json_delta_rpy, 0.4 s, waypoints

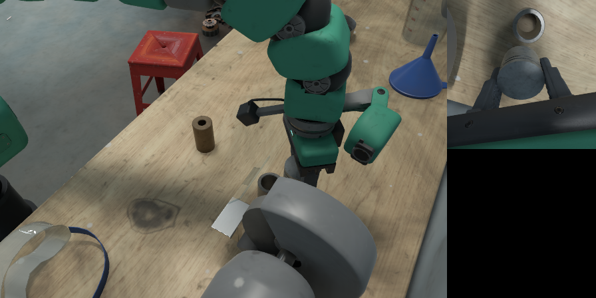R 276 -693 88, 0 -1 -100, 78 62 0, 51. Camera -60 -795 550, 52 39 -75, 54 -84 -6

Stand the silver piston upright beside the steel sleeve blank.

{"arm": {"position": {"x": -10.4, "y": -6.7, "z": -19.8}, "grip": 0.37}}
